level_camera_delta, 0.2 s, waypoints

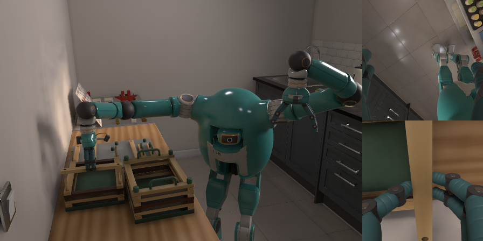R -375 571 1173, 1 100 -7, 22 -7 -97, 20, tips 0 -19 144, 12 18 146, -12 17 146. L 397 383 1086, 0 100 0, -92 0 39, 126, tips 0 75 145, 12 -74 147, -12 -74 147. Base. Camera 1552, -1 31 95, 100 2 0

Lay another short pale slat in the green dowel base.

R501510497499499501485t500527486i500479491m500477490 L500500500 B500500500
